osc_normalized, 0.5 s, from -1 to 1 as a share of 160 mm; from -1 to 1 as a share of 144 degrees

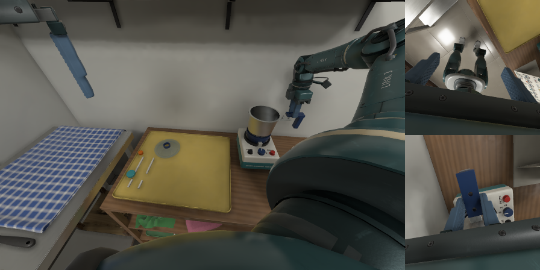R 326 -712 1048, -12 -8 -99, -79 62 4, 27. L 351 33 1336, 0 0 -100, 0 -100 0, 110. Base. Head -35 42. Camera 98 -48 1424, 61 -43 -67, -57 -82 0

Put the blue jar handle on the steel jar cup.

[0.037, 0.027, -0.001, 0.000, 0.000, 0.005, 0.68, 0.000, 0.000, 0.000, 0.000, 0.000, 0.000, -1.00, 0.000, 0.000, 0.000, 0.000, 0.000]
